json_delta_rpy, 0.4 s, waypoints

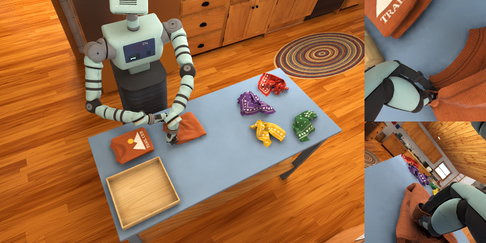R 432 21 878, 9 49 -87, 15 85 50, 0, tips 10 41 101, 17 42 104, 3 46 105. L 570 12 873, 6 55 -83, -14 83 54, 0, tips 14 -42 101, 22 -46 105, 3 -41 103. Base. Camera 1210 -296 2098, -50 27 -82, 43 90 3

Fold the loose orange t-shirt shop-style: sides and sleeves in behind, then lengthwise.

{"right": {"position": {"x": 0.2, "y": -0.1, "z": 0.5}, "grip": 0.22, "thumb": {"thumb_x": 2.9, "thumb_y": -18.2, "thumb_z": 3.8}, "index": {"index_x": 0.4, "index_y": 14.2, "index_z": 1.7}, "middle": {"middle_x": 0.2, "middle_y": 8.8, "middle_z": 0.8}}, "left": {"grip": 0.20, "thumb": {"thumb_x": -1.9, "thumb_y": 19.6, "thumb_z": 3.4}, "index": {"index_x": -3.5, "index_y": -9.0, "index_z": 0.0}, "middle": {"middle_x": 0.3, "middle_y": -11.7, "middle_z": 1.7}}}
